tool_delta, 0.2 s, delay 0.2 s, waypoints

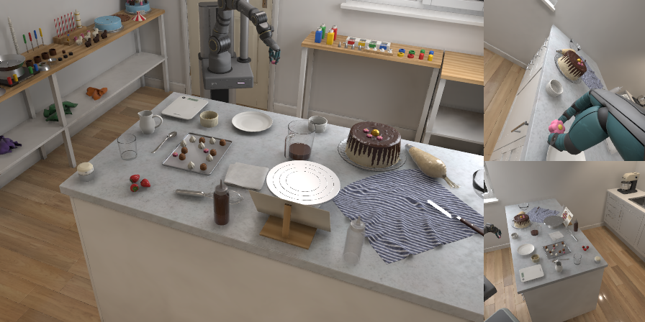R 170 914 2203, 0 100 0, 62 0 -78, 11, tips 13 23 104, 13 54 106, 6 37 54. Base. Camera 1162, 1 57 82, 100 -1 0

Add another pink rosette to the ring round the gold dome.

R500500500500501501489t500507498i501493498m500500501 B548619454
